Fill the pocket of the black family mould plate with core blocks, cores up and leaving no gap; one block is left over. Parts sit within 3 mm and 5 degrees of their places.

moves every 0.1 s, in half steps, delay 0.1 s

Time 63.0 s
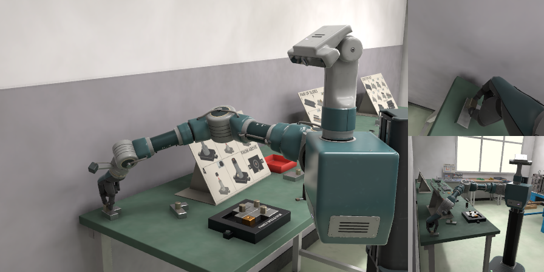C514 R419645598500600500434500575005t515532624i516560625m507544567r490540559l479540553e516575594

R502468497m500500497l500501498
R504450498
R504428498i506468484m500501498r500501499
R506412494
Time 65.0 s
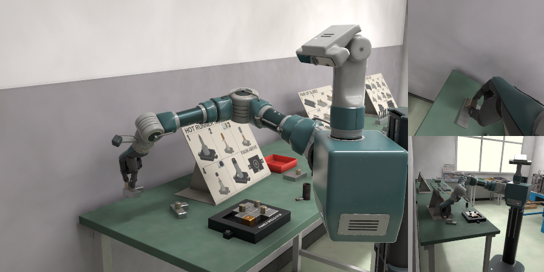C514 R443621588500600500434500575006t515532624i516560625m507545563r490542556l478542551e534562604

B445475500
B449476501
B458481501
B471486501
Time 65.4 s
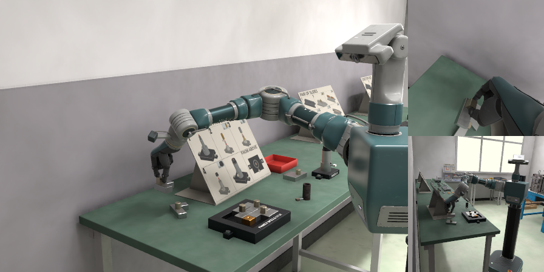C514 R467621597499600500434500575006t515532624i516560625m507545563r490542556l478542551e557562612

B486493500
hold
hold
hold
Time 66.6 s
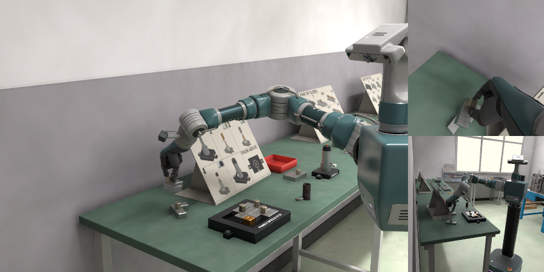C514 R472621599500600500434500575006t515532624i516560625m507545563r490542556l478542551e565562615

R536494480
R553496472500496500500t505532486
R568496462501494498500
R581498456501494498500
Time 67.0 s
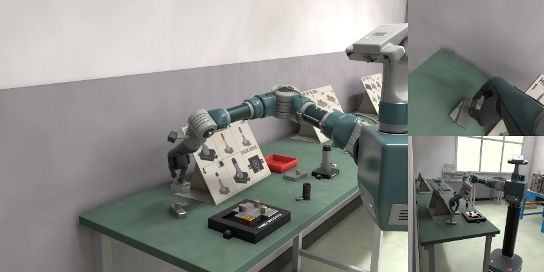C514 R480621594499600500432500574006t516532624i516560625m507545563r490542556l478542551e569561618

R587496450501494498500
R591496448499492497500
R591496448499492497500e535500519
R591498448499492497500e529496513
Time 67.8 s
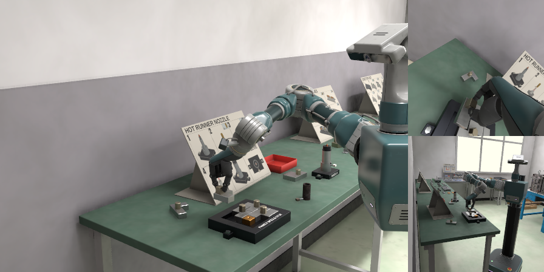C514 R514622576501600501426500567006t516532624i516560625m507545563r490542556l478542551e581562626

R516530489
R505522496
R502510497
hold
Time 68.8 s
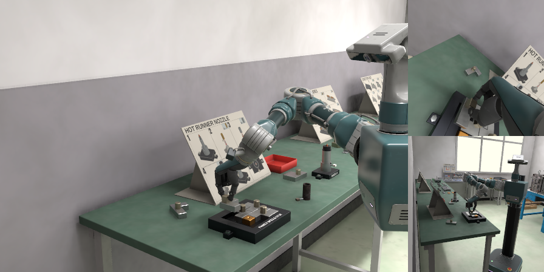C514 R517628574501600501425500566006t516532624i516560625m507545563r490542556l478542551e581564626

R506516501
R504522500
R502518497
R502508497
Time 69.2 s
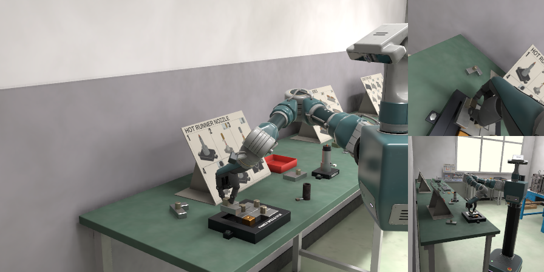C514 R518631575501600502423500564006t516532624i516560625m507545563r490542556l478542551e581566627

R502500497502498501500
hold
R501496498
hold
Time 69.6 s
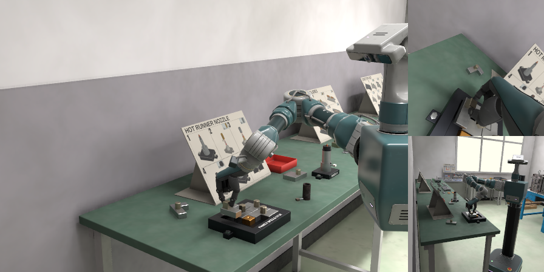C514 R518633575501600502423499564006t516532624i516560625m507545563r490542556l478542551e581567627

hold
hold
R502498497
R501502498501500498500
R501506498
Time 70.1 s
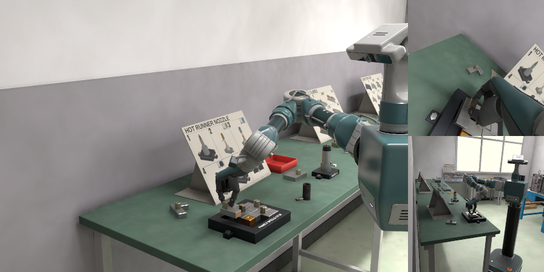C514 R518633575501600502423499563006t516532624i516560625m507545563r490542556l478542551e581567627

R501508498
R502508497
R504506498
R504506498
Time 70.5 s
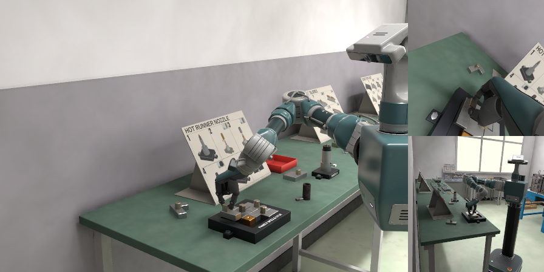C514 R518636575501600503423499563006t516532624i516560625m507545563r490542556l478542551e580567626

R504508498
R504508498
R503510499
R501510498e500500500
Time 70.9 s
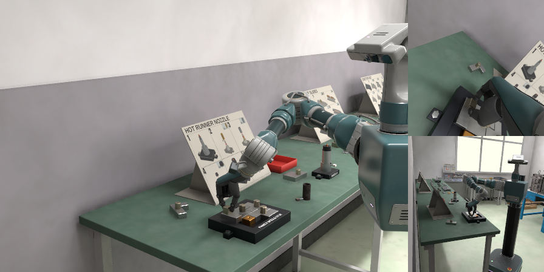C514 R518638575501600503423499563006t516532624i516560625m507545563r490542556l478542551e580568626

R501508498e500500500
R501506498e498500496
R501506498
R501502498
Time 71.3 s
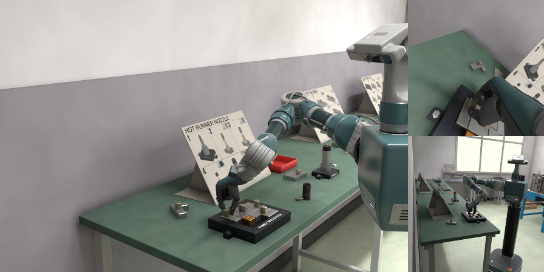C514 R518640575501600503423499564006t516532624i516560625m507545563r490542556l478542551e579568626

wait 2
R501504498t502520493i503480492
Rt500504499i500496499
R501502498t500499500i500501500
Rt500499500i499502500
Rt500499500i500502500
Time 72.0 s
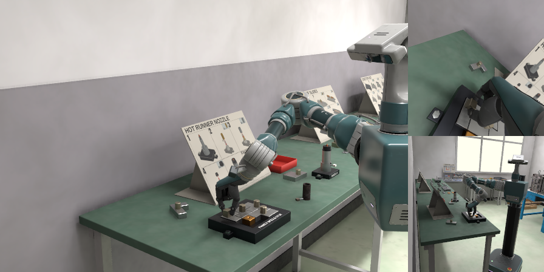C514 R518640575501600503423499564009t516529624i516561626m507545563r490542556l478542551e579568626

R504498498t501499500i500502500
R504482498t500494500i500507500m500499503r500499502l500499502
R502464497t499492500i499509500m500499506r500499504l501498503
R498448499502506501500t499494500m500498508r501497505l501498505
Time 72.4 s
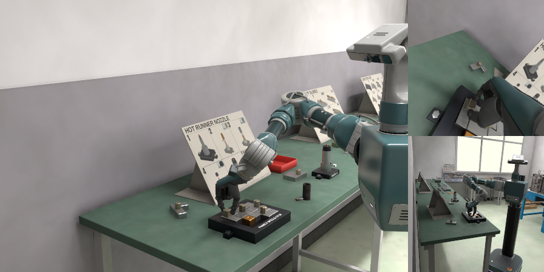C514 R518638575501600503423499563014t516526625i516566626m507544564r490542557l478541552e579568626

R493442503502512501500t499498500m499499507r500499506
R482450510501522503500m499500505
R472466515502530504500r500501503l500500502
R464482520503536502500m500501502r500500502
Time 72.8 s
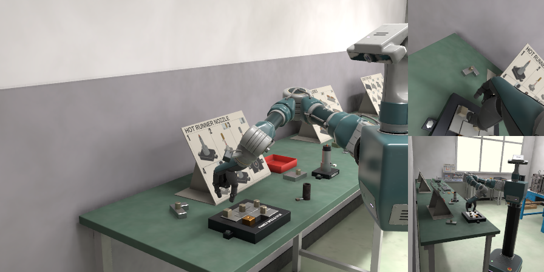C514 R516628577500600503430498572021t515522625i515572626m506543573r490540563l479540556e579564625

R460492522503536502500r500500502l500500502
R461498525502536504500m500500501
R461500525504536505500r500500501l500500502e467492477
R461498525505536503500l501500501
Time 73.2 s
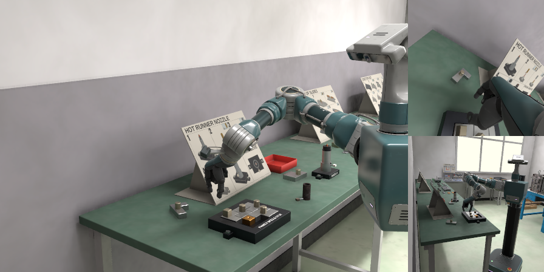C514 R507627582499600505451495587021t515522625i515572626m506544574r490540566l478539558e573563621

R460498522505536503500
R459498524503536502500
R459498524503534502500
R459498524505534503500
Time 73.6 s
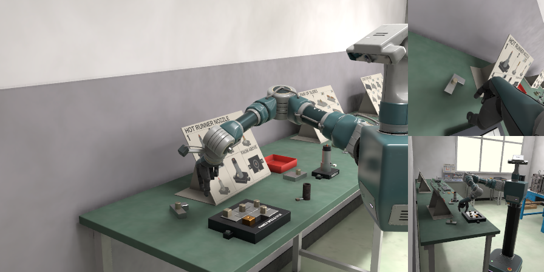C514 R498627588500600508475492596021t515522625i515572626m506543574r490540566l479539559e565562616

R460498522505536503500
R459498524504536500500
R459498524504536500500
R459500524506534501500
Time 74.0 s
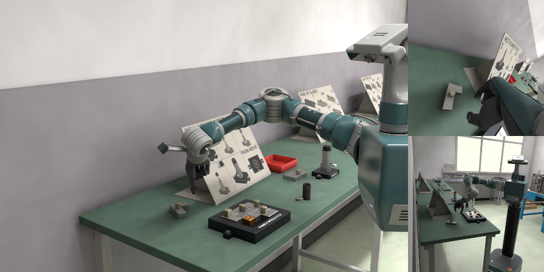C514 R490627593501599511499489599021t515522625i515572626m506543574r490540566l479539559e557563609

R459500524506534501500
R459502524504536500500
R460508522504534500500
R471518517504530500500
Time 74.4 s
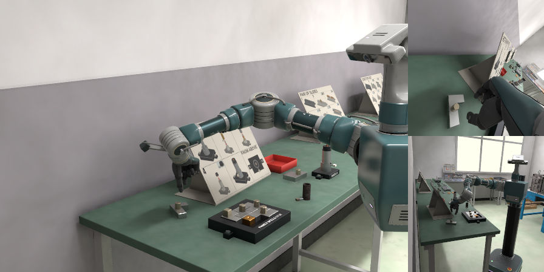C514 R481628598504599513525486596021t515522625i515572626m506543574r490540566l479539559e549565600

R481528512504522500500
R491534506502512501500
R499536502502504501500
R503526499
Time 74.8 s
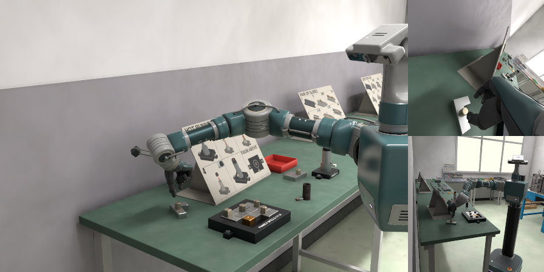C514 R477634601506599514537485592021t515522625i515572626m506543574r490540566l479539559e543571593

R502514497
hold
hold
hold
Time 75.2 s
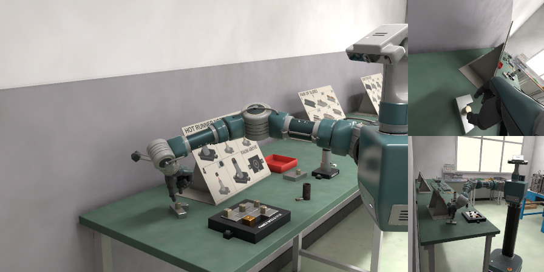C514 R477637601506599515537484592021t515522625i515572626m506543574r490540566l479539559e543573592

R505506496
R504516493500498500500
R504524493
R503526495499498502500
R504524498499498502500
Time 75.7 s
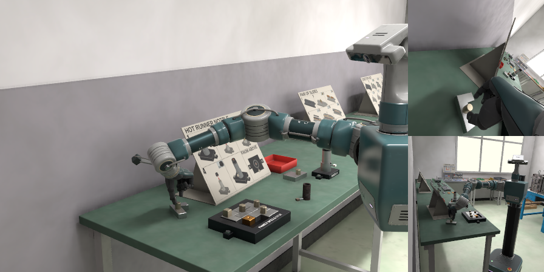C514 R477639600506599515536484592021t515522625i515572626m506543574r490540566l479539559e543574592

R504522498
R504514498
R502508497
hold
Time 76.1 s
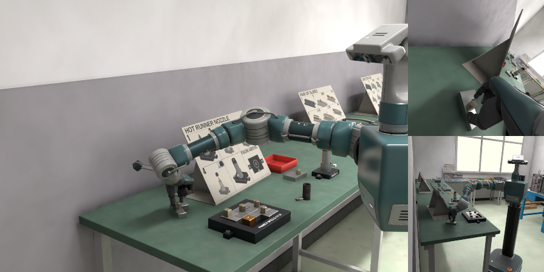C514 R478645600505599514535485592021t515522625i515572626m506543574r490540566l479539559e543576593

hold
hold
Rt500506500i500494500
R501500498
Ri500494500
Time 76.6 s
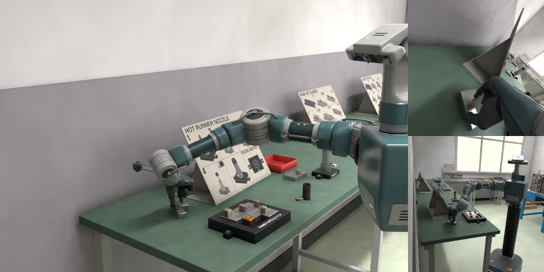C514 R477645600505599514535485592019t515523625i515571626m506543574r490540566l479539559e542577593

Rt500505500i500494500
Rt500505500i500494500
Ri500493500
hold
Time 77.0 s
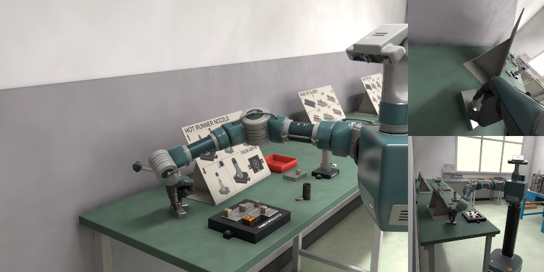C514 R477645600505599514535485592009t515530625i516563626m506543574r490540566l479539559e542577592

Rt501511497i502488496m500500499r500500499l500500499
R504500498t502522492i504478491m500500497r500500497l500500497
Rt503530487i506471485
Ri505472486m500500497r500500497
Rt502530488i505471486m500500497r500500497l501501498
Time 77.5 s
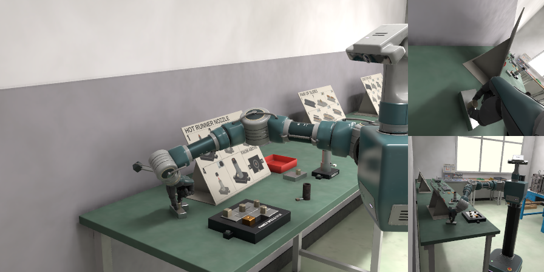C514 R477645600505599514536485592005t516532624i516560626m506544572r490540564l479540557e542577593

Rt503529488m500500497l501501498
R504492498m500500497r500500497l501501498
R502486497m500500497r500500497l500500498
R501474498
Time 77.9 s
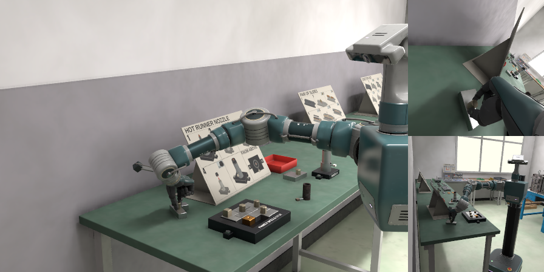C514 R478645600505599514536485592005t515532624i516560626m506544568r490540560l479541554e543577593

R502458497m500500497r500501497l500500498
R504438498
R504422498m500500497l500501498
R502414497
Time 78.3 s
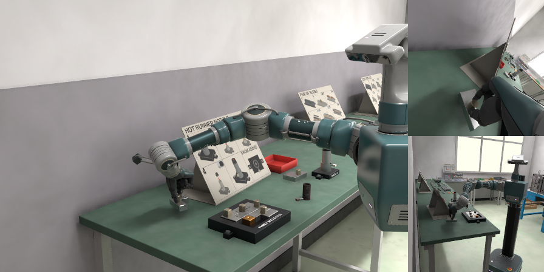C514 R477637600505599514535485592005t515532624i516560626m506544565r490541557l479541552e543573594

R502418497m500501498r499501499
R502436497e501464491
R502454497e498466487
R502474497r500502499e498476487
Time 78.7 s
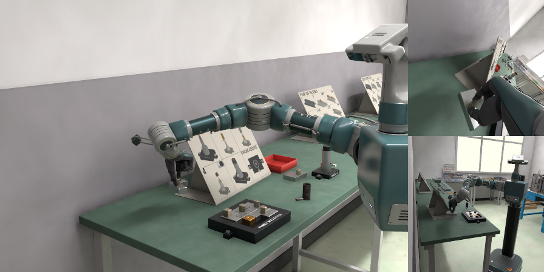C514 R477623600505599514535485592006t515532624i516560626m506545563r490542556l478541551e545565594

hold
hold
hold
hold
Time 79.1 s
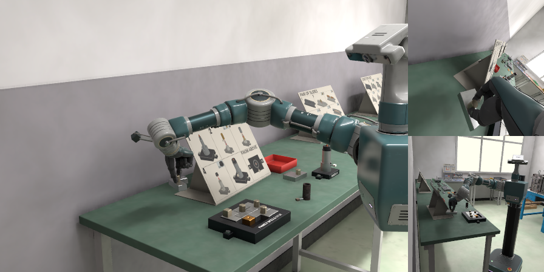C514 R477621600505599514535485592006t515532624i516560626m506545563r490543556l478541551e545562593

Rt505530487 B494502508
B484505523
B471509541
B460512555
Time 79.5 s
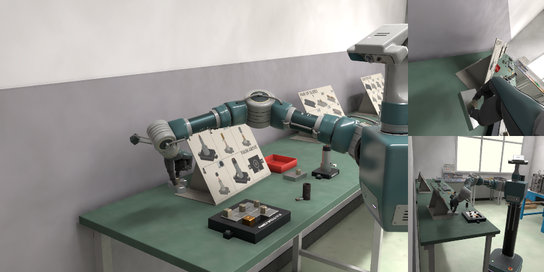C514 R477622593505599514532485594005t516532624i516560626m506545563r490543556l478541551e545562590

B452514565
B448514572
B447514574
B448513572
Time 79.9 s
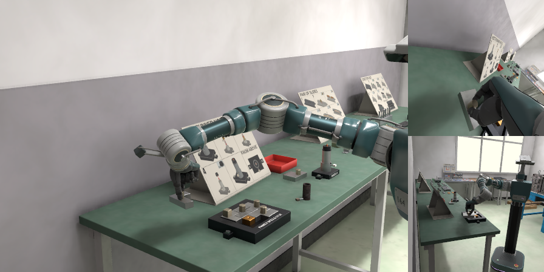C514 R484621556502599515514485598005t516532624i516560626m506545563r490543556l478541551e550562568

R502498501502500501500 B453513565
B461511554
B472508540
B483505524
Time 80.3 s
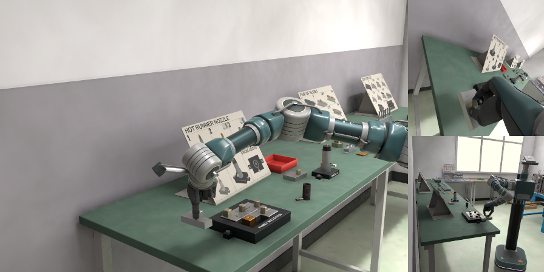C514 R496621524499599515496485599006t516532624i516560626m506545563r490543556l478541551e560562546

hold
hold
hold
hold
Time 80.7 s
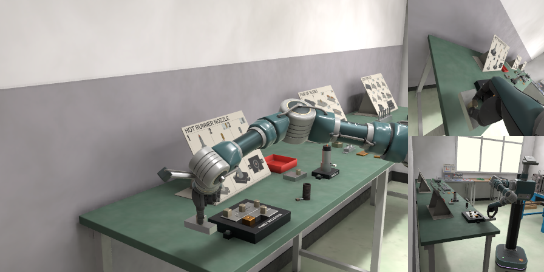C514 R498621520499599515494485599005t516532624i516560626m506545563r490543556l478541551e562562541

hold
hold
hold
hold
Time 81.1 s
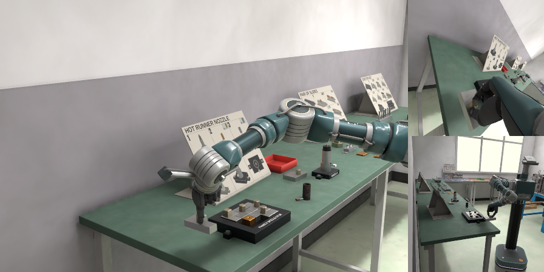C514 R498621520498599515494485599005t516532624i516560626m506545563r490543556l478541551e562562542

R503494502500498500500
R506494506500496500500
R507494516502492501500
R507494523502486501500
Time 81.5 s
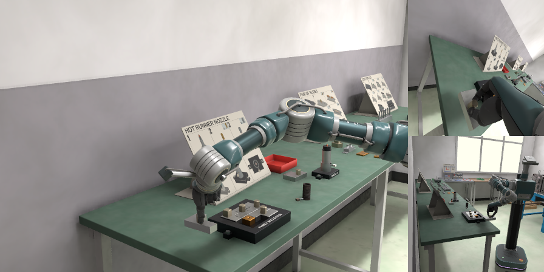C514 R498621520499599515492485599005t516532624i516560626m506545563r490543556l478541551e562562543

R507494535501478503500
R510494544499470502500
R511496554499466502500
R513494560500462500500
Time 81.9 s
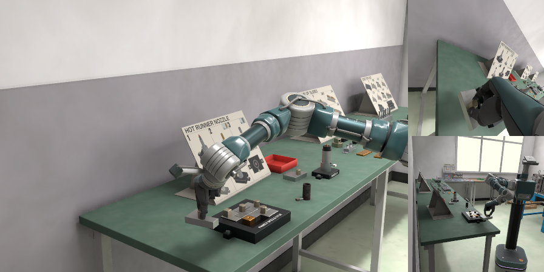C514 R499621527495599515478485596005t516532624i516560626m506545563r490543556l478541551e565559553

R515494559502460501500
R518494558501460503500
R522496556499462502500
R526496556499462502500
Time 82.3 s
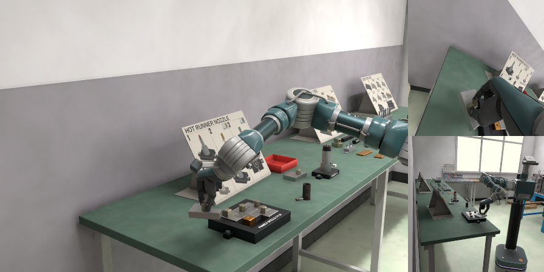C514 R501621541491599512450485585005t516532624i516560626m506545563r490543556l478541551e572558572

R533496553500460500500e562534594
R537494551501460503500e570544595
R543494548501460503500
R547494541499460502500
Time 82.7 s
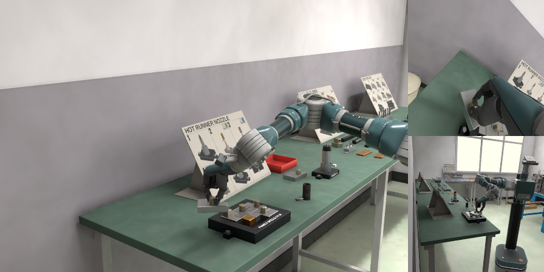C514 R507621552487599509428484568005t516532624i516560626m506545563r490543556l478541551e585564591

R553496535500460500500
R554496531499462502500
R556496528499462502500
R559496522499460502500t505529488
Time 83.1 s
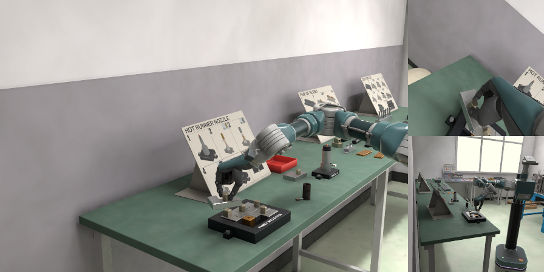C514 R517621560485599504412484546005t516532624i516560626m506545563r490543556l478541551e602574606

R562496517500460500500
R563496516500460500500
R563498513499460502500e593570520
R561502512497460501500e590570511
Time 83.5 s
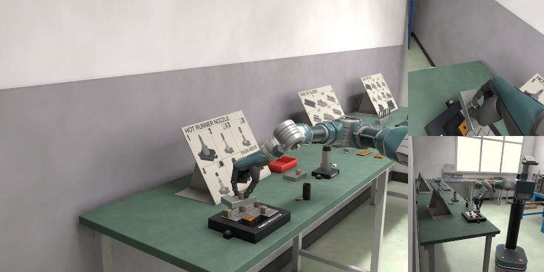C514 R529621564484599500403484519006t516532624i516560626m506545563r490543556l478541551e620588614

R555506510498464499500e578560503
R545510507500470500500
R528520503500482500500
R514526500500492500500
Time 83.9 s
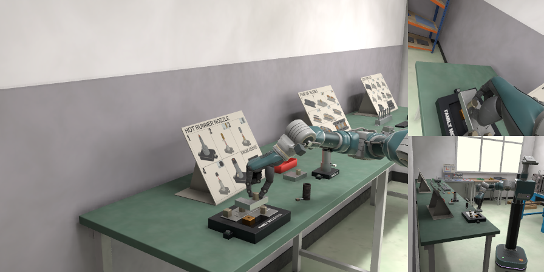C514 R539624566484599496401484496006t516532624i516560626m506545563r490543556l478541551e636599615

R506522499
R503512499
hold
hold
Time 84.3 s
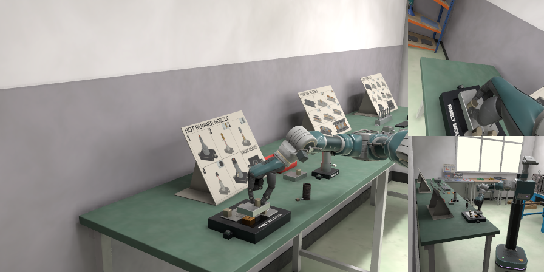C514 R540628566485599495401485495006t516532624i516560626m506545563r490543556l478541551e640601615

hold
R502498497499496502500
R502504497499492502500
R502512497
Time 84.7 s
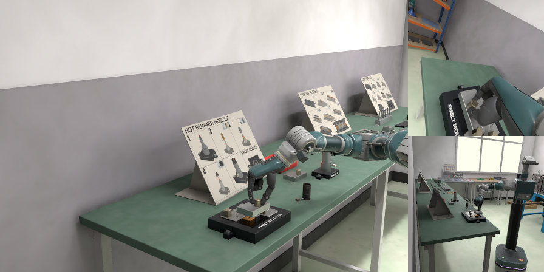C514 R540628566485599495401484494006t516532624i516560626m506545563r490543556l478541551e640601615

R501516498500496500500
R503514499e506508499
R503506499
R504498498
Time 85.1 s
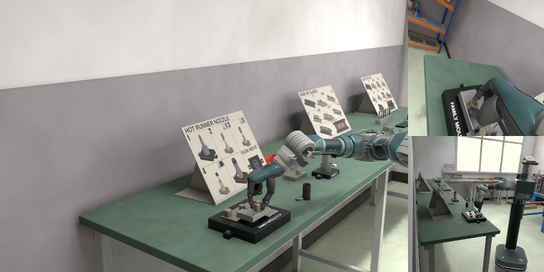C514 R540633566485599494402485491006t516532624i516560626m506545563r490543556l478541551e641601615

hold
hold
R501496498
R501496498499500502500
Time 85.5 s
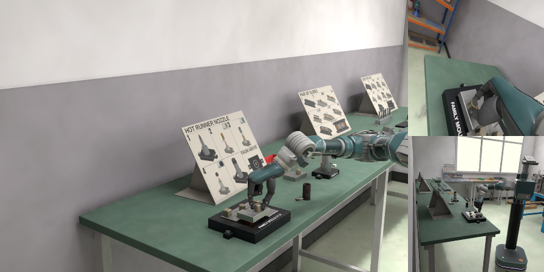C514 R540633566485599494402485491006t516532624i516560626m506545563r490543556l478541551e641601615

R503500499
R506504499497498501500
R504508498
R503508499
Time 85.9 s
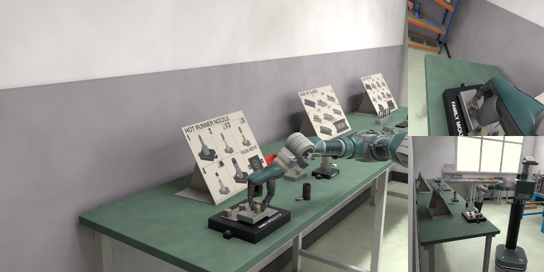C514 R540634566485599493402484490006t516532624i516560626m506545563r490543556l478541551e641602615

R503508499
R503506499
R503506499e503490502
R503506499e505488503
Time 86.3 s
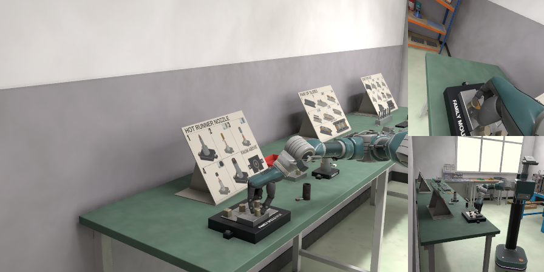C514 R540636566485599493402484490006t516532624i516560626m506545563r490543556l478541551e642602615

R503506499e505490503
R503508499e503494502
R501508498
R502506497
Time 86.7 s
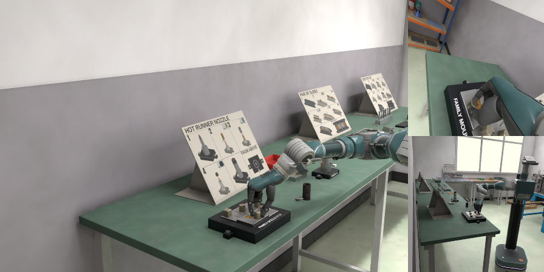C514 R540639566485599493402484490006t516532624i516560626m506545563r490543556l478541551e642599616

R502506497
R504504498
hold
hold
